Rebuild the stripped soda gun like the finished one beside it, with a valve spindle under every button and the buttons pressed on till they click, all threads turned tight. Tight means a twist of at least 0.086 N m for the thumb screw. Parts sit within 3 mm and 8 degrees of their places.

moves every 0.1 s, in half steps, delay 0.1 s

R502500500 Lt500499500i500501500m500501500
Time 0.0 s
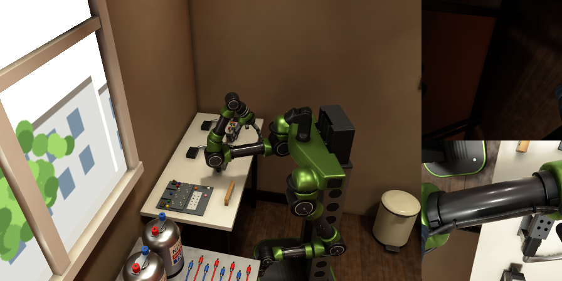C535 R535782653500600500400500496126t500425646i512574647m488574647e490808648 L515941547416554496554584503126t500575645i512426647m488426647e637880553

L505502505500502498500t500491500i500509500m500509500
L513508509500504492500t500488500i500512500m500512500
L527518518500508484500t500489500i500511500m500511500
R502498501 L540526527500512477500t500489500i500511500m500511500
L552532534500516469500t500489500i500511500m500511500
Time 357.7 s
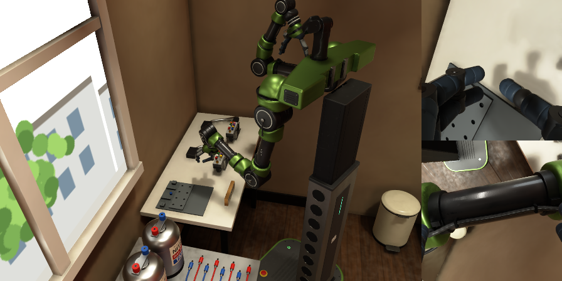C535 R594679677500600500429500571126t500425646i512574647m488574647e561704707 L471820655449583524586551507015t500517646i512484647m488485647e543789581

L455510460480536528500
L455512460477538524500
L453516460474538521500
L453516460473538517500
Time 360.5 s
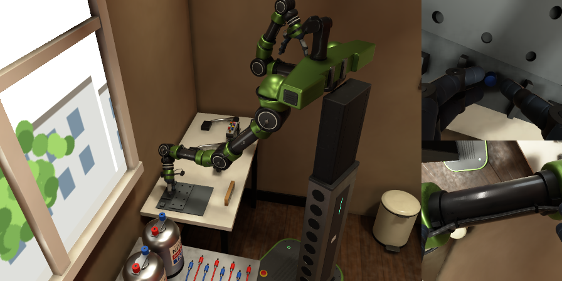C535 R594679677500600500429500571126t500425646i512574647m488574647e561704706 L429844622499600503503503400015t500517646i512484647m488485647e504770597

hold
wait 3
L504498501
hold
hold
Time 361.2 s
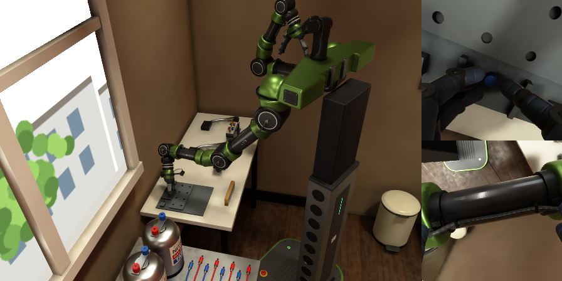C535 R594679677500600500429500571126t500425646i512574647m488574647e561704706 L429844622499600503503503400015t500517646i512484647m488485647e504770597

hold
L504506499
L504514499
L504520499
L504520501
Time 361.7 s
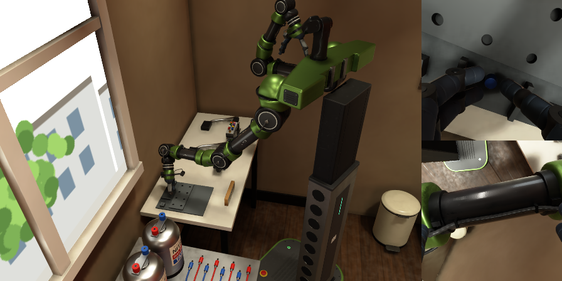C535 R594679677500600500429500571126t500425646i512574647m488574647e561704706 L429844622499600503503503400015t500517646i512484647m488485647e504770597

L504514499
hold
L502500500
Lt500496500i500505500m500504500
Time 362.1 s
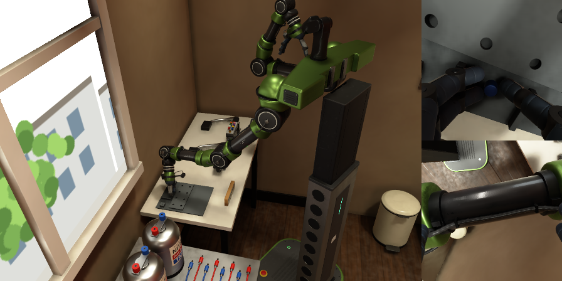C535 R594679677500600500429500571126t500425646i512574647m488574647e561704706 L430848622499600503503503400015t500517646i512484647m488485647e503769597

Lt500495500m500505500
Lt500495500i500506500m500505500
Li500506500m500502500
Lt500500499i500506500m500500499
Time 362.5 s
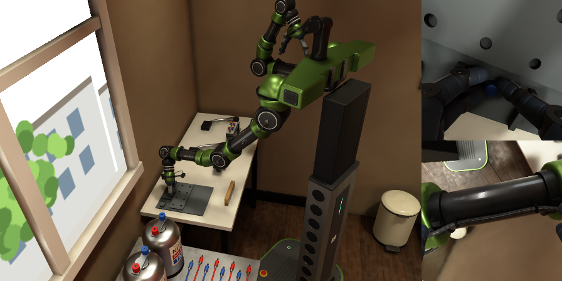C535 R594679677500600500429500571126t500425646i512574647m488574647e561704706 L430848622499600503503503400008t500513646i512489647m488488647e503769597

Lt500498499i500503499m500502499
Lt500495498m500505498
Lt500492498i500503498m500507498
L504496499
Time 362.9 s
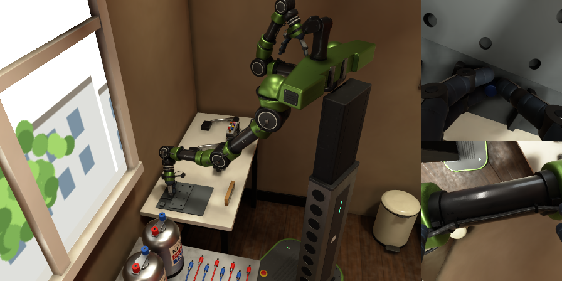C535 R594679677500600500429500571126t500425646i512574647m488574647e561704706 L430848622499600503503503400006t500513645i512494647m488487647e503769597

L504482499t500494498m500507498
L506468500500504500500m500508497
L517456508500514500500t500496498m500509497
L531452517500524500500
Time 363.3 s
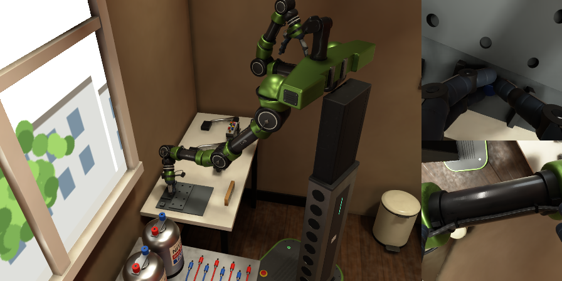C535 R594679677500600500429500571126t500425646i512574647m488574647e561704706 L430846622499600503502503400002t500510645i512496645m488487647e504770597

L551450528500536500500
L563450538500542500500
L571450544500546500500
L574450547500548500500
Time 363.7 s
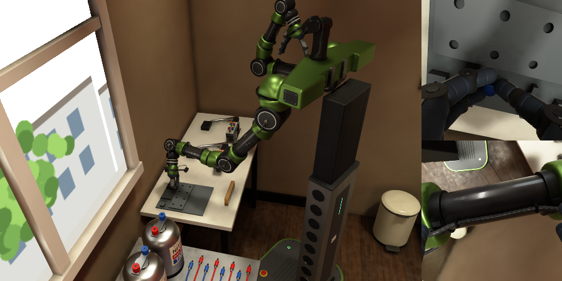C535 R594679677500600500429500571126t500425646i512574647m488574647e561704706 L436838626499600504485503401002t500511645i512496645m488487647e512775596

L576452547500548500500
L576454547500548500500
L576456547500548500500
L578460548500548500500
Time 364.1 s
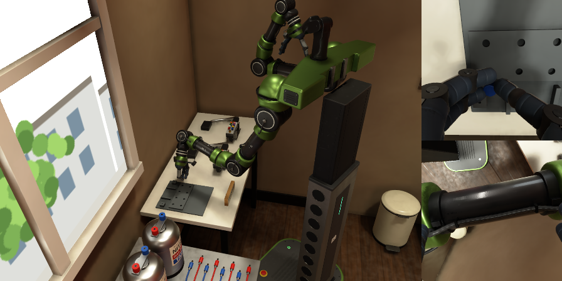C535 R594679677500600500429500571126t500425646i512574647m488574647e561704706 L448830635500600503459503409002t500511645i512496645m488487647e523780595

L580466548500548498500
L581472550500548498500
L581476550500548500500
L583482551502548500500
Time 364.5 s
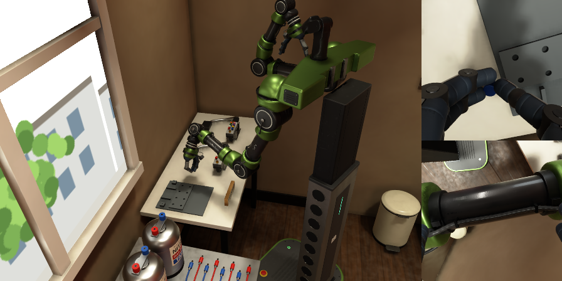C535 R594679677500600500429500571126t500425646i512574647m488574647e561704706 L461824643501600503435503424002t500511645i512496645m488487647e531783594

L583486551502548500500
L584490553500548500500
L584494553500548500500
L586498552500546498500
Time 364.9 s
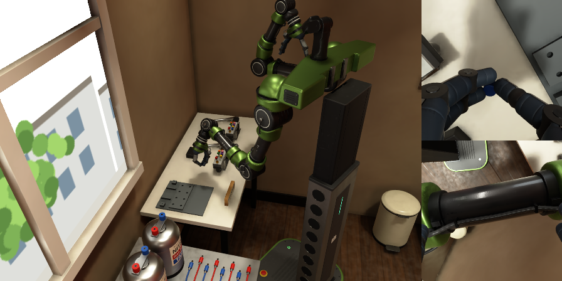C535 R594679677500600500429500571126t500425646i512574647m488574647e561704706 L474822652502600503417503444002t500511645i512496645m488487647e538785592

L584498553501546498500
L583498551501546498500
L576498547502544500500
L566502541500538500500
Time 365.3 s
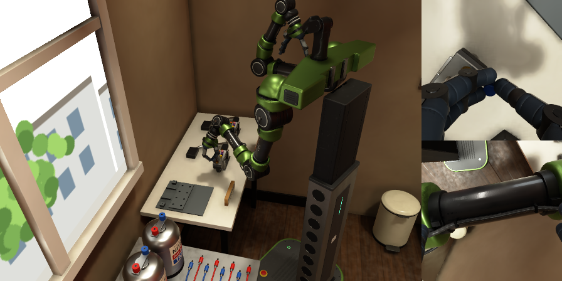C535 R595679677500600500429500571126t500425646i512574647m488574647e561704706 L488822661503600502405503469002t500511645i512496645m488487647e543786592

L549510531500528500500
L534516518500518500500
L518514508
L509508502
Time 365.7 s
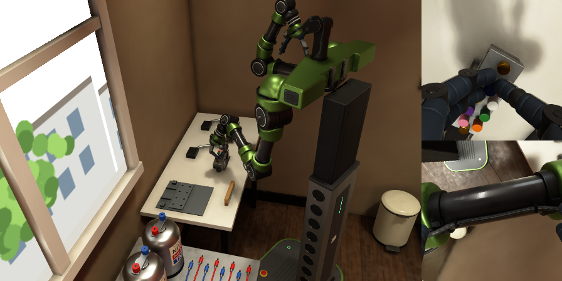C535 R595679677500600500429500571126t500425646i512574647m488574647e561704706 L497823667503600501401503486002t500511645i512496645m488487647e546787591

L504504499502500500500
hold
hold
hold
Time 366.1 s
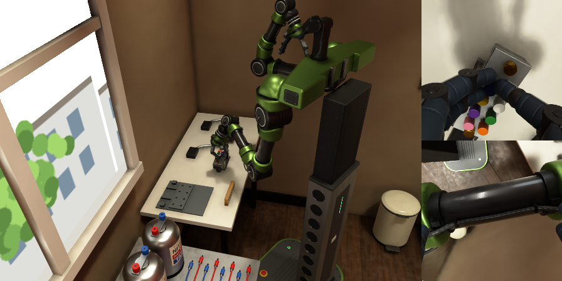C535 R594679677500600500429500571126t500425646i512574647m488574647e561704706 L498824668503600501401503488002t500511645i512496645m488487647e546787591

hold
L500498498
hold
L499498496
Lt500496499m500509496
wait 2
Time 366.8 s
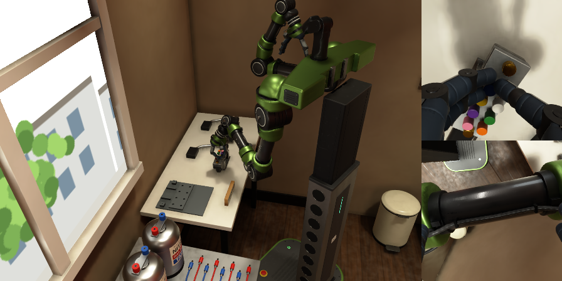C535 R595679677500600500429500571126t500425646i512574647m488574647e561704707 L498824667503600502401503488002t500511645i512496645m488488647e546787591

L502500500500506500500
L502502500500512500500
L502504500
L501506498
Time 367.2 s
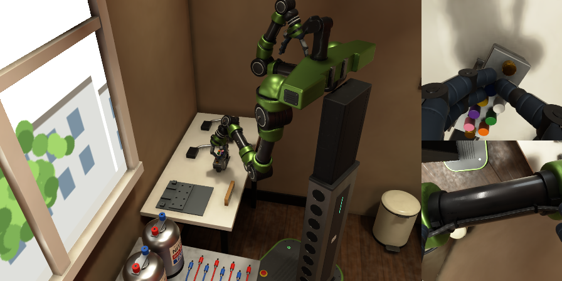C535 R595679677500600500429500571126t500425646i512574647m488574647e561704706 L498825668503600501400503491003t500512646i512496645m488488646e546787590

L501508498
L501508498
hold
hold
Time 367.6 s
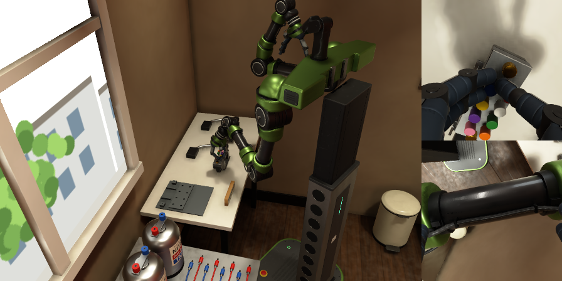C535 R595679677500600500429500571126t500425646i512574647m488574647e561704707 L498826667503600501400503493003t500512646i512496645m488488646e547787590

hold
hold
Lt500497499m500504499
Lt500499500m500501500
Lt500502500i500498500m500499500
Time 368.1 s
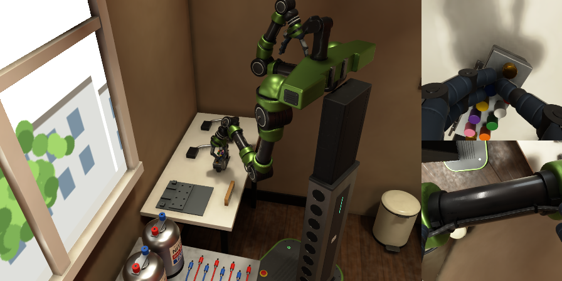C535 R595679677500600500429500571126t500425646i512574647m488574647e561704707 L498826667503600501400503493003t500512646i512496645m488488647e547787590

Lt500503500i500497500m500497500
Lt500504499i500495500m500496499
Lt500504500
Lm500499500
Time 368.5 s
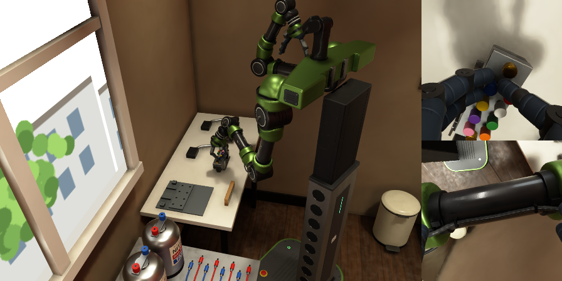C535 R595679677500600500429500571126t500425646i512574647m488574647e561704707 L498826667503600501400503493009t500515645i512493645m488485647e547787590

Lt500503500m500501500
L502490500t500511500i500488501m500494500
L503476503500500502500t500520499i500480501m500486500
L509468520499500504500t500517500i500481501
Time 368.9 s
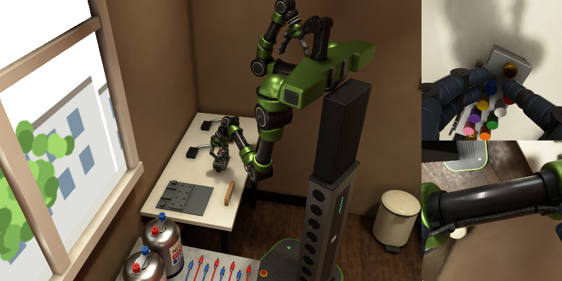C535 R595679677500600500429500571126t500425646i512574647m488574647e561704707 L498825668503600501400503493021t500522645i512486646m488482646e547787590

L520472546498498509500t500507500
L532482570497498513500t500499500
L539490589498498515500
L538498585498498515500t500498500
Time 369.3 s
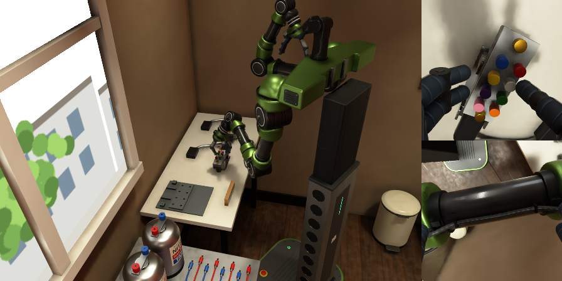C535 R594679677500600500429500571126t500425646i512574647m488574647e561704706 L501822675498600500400498492045t500533645i512471646m488470647e546786595

L531502566499498513500
L521504542
hold
hold
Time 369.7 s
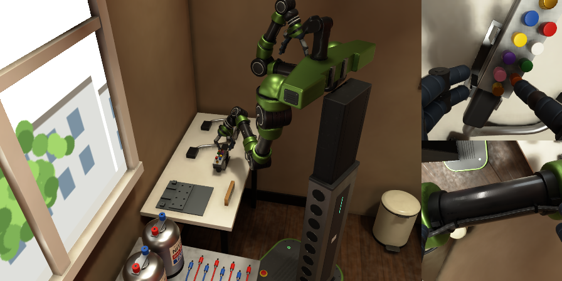C535 R595679677500600500429500571126t500425646i512574647m488574647e561704706 L505822687492600499401492491044t500531645i512470646m488470647e547782605

hold
hold
hold
hold
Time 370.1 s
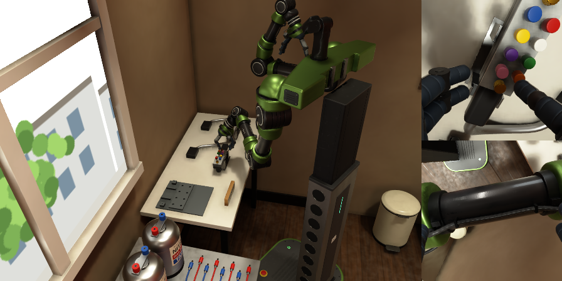C535 R595679677500600500429500571126t500425646i512574647m488574647e561704706 L506822687492600499401492491044t500531645i512470646m488470647e547782606

hold
L500506498
L500512500
L501520498
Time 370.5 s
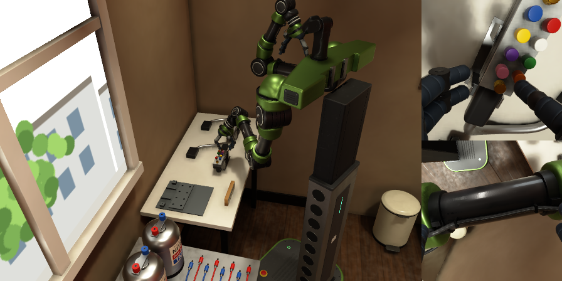C535 R595679677500600500429500571126t500425646i512574647m488574647e561704707 L506823687492600499401492491044t500531645i512470646m488470647e547782606

L501526498
L503534495
L504542491
L504544491t500500501
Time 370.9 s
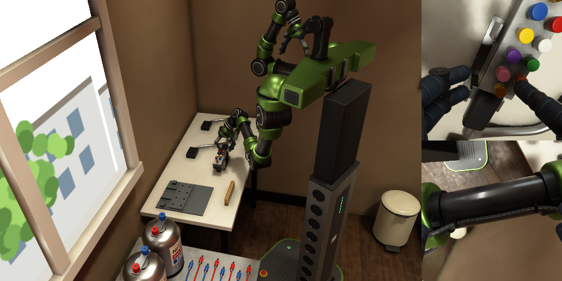C535 R595679677500600500429500571126t500425646i512574647m488574647e561704706 L505825687490600500401490491044t500531644i512470646m488470647e547782605

L502536491
L500514494t500500502
L501492496t500499503
L513482495
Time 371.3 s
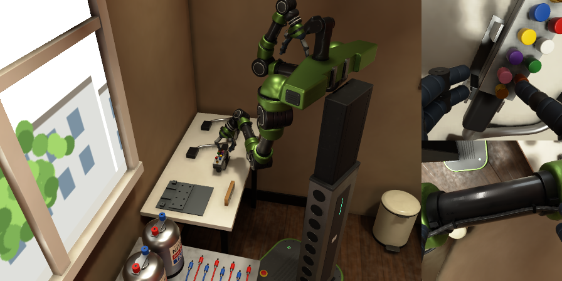C535 R595679677500600500429500571126t500425646i512574647m488574647e561705707 L506825687488599500401488491045t500532644i512470646m488470647e548782605

L524482490
L532486488
L530494488t500500499
L520508491
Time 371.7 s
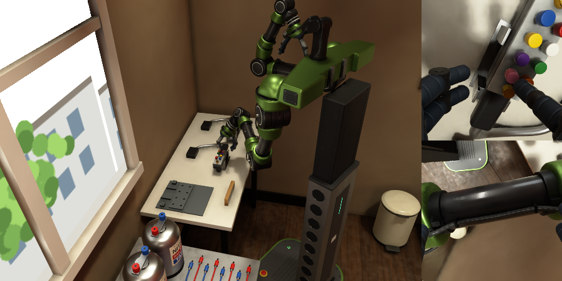C535 R594679677500600500429501571126t500425646i512574647m488574647e561704707 L509823686491600499401491491044t500531647i512470646m488470647e548783604

L511522493
L503536495
L502542493
L502544491
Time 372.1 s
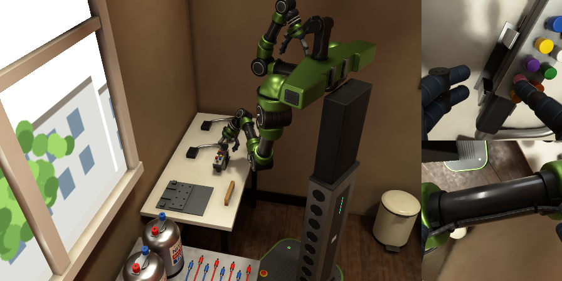C535 R595679677500600500429500571126t500425646i512574647m488574647e561704706 L511825686490600500401490491044t500531645i512470646m488470647e549783603

L502536491
L501512496
L499490496t500499502
L494482485
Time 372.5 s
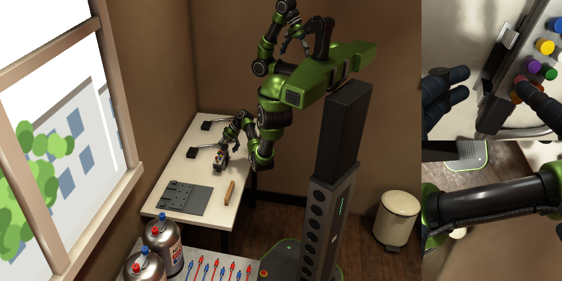C535 R595679677500600500429500571126t500425646i512574647m488574647e561705707 L511826686488599500401488491045t500532644i512470646m488470647e550783603

L491480471t500498502
L491486465
L496494468t500499500
L498510478t500500499
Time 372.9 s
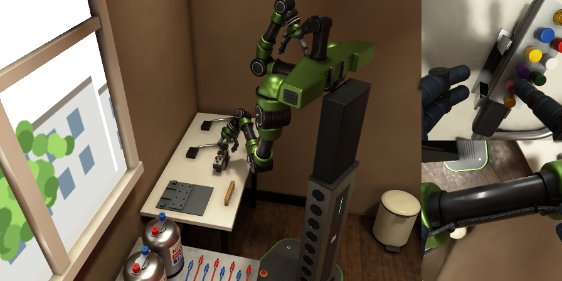C535 R594679678500600499429501571126t500425646i512574647m488574647e561704707 L510824683491600499401491491043t500531646i512470646m488470647e549784601

L501522487t500501499
L500536494
L503542495
L504542493
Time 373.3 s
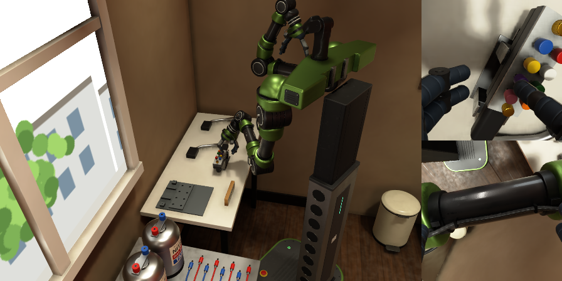C535 R595679677500600500429500571126t500425646i512574647m488574647e561704706 L509825680490600500401490491044t500531645i512470646m488470647e549785598

L504536493
L501512496t500499502
L496490499
L483482504
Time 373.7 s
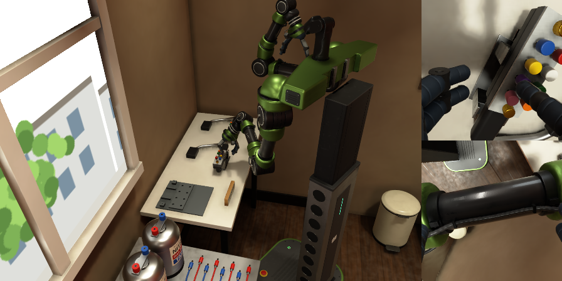C535 R595679677500600500429500571126t500425646i512574647m488574647e561705707 L510826680488599500401488491046t500533645i512470646m488470647e550785598

L471480507t500498502
L471486507t500499501
L476494504
L487510499t500500499
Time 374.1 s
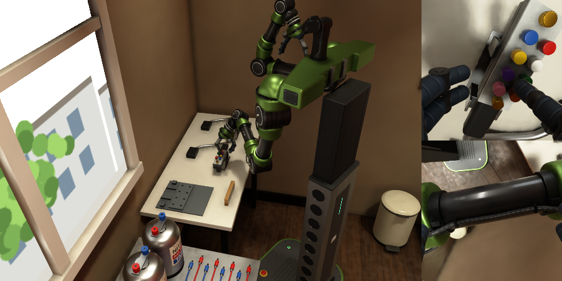C535 R594679677500600499429501571126t500425646i512574647m488574647e561704707 L505823682491600499401491491043t500531647i512470646m488470647e548784600

L495522497
L499534496
L502544493t500501500
L502542493
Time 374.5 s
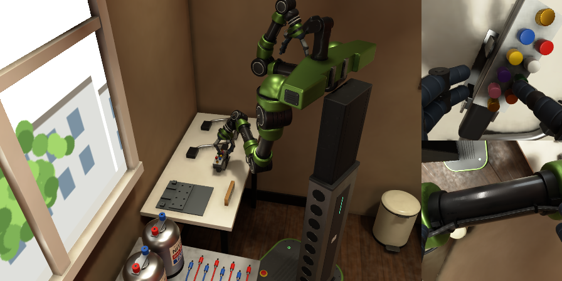C535 R595679677500600500429500571126t500425646i512574647m488574647e561704706 L504825682490600500401490491042t500529645i512470646m488470647e548784601

L502538491t500503501
L501514496t500503502
L498492499t500503503
L498488499
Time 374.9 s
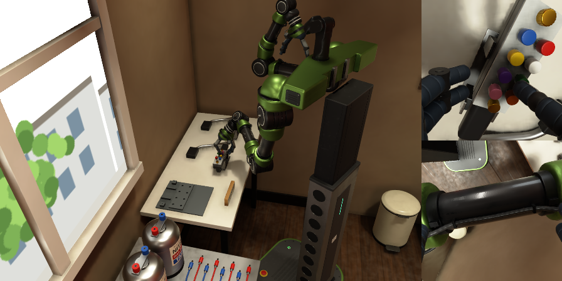C535 R595679676500600500429500571126t500425646i512574647m488574647e561705707 L504826682488599500401488491043t500530643i512470646m488470647e548784600

L498490499t500502503
hold
L503494495
Lt500500499
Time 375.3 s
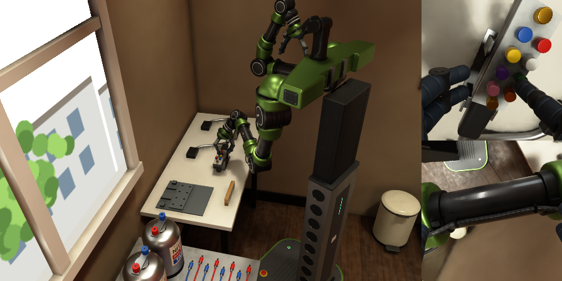C535 R594679677500600500429501571126t500425646i512574647m488574647e561704707 L504824682491600499401491491045t500533647i512470646m488470647e547784601

Lt500499499
hold
Lt500499499
L499498494
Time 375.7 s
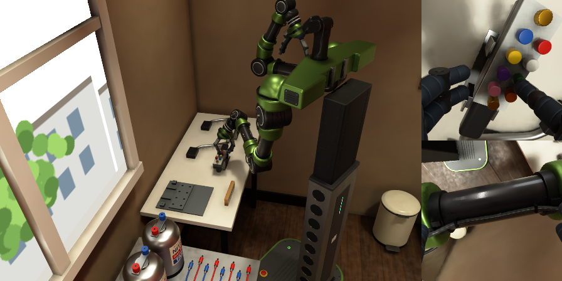C535 R595679677500600500429500571126t500425646i512574647m488574647e561704706 L504824682492600499401492491045t500532646i512470646m488470647e547784601

L495492481
L494490468
L494496467
L496504474
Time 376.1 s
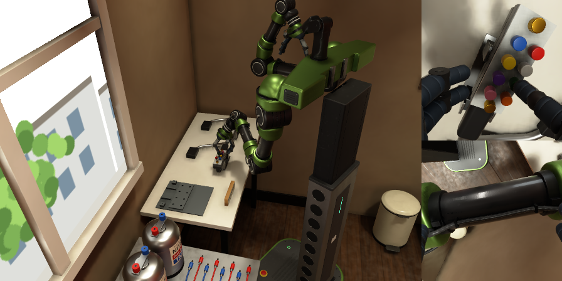C535 R595679677500600500429500571126t500425646i512574647m488574647e561704707 L503823679492600499401492491044t500531645i512470646m488470647e548785599

L496516484
L499526490
L502536491
L504542491
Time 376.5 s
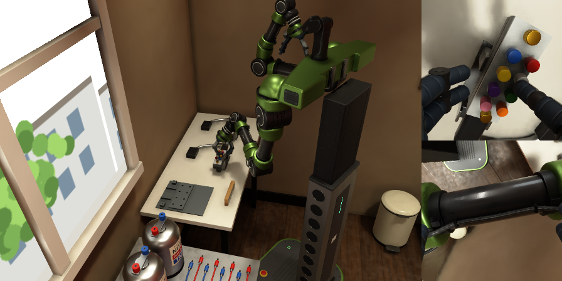C535 R595679677500600500429500571126t500425646i512574647m488574647e561704707 L503825677491600500401491491044t500531645i512470646m488470647e548786596

L504542491
L504532493
L501506498t500498502
L503486497
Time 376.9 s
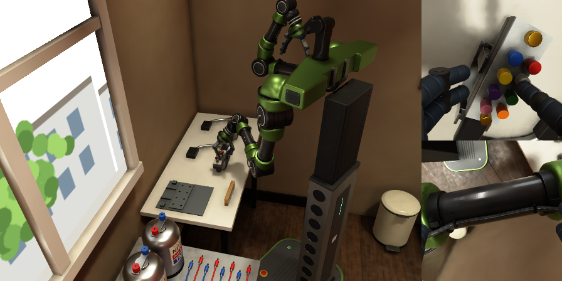C535 R595679676500600500429500571126t500425646i512574647m488574647e561705706 L503826676488599500401488491046t500533644i512470646m488470647e548786596

L515480494t500497502
L529480491
L532488490
L528498489
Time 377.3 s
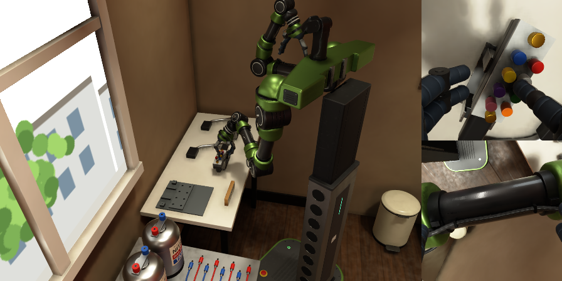C535 R594679677500600499429501571126t500425646i512574647m488574647e561705707 L505824676491600499401491491043t500530646i512470646m488470647e549786595

L518514491t500501499
L509526494
L505538495
L502544493
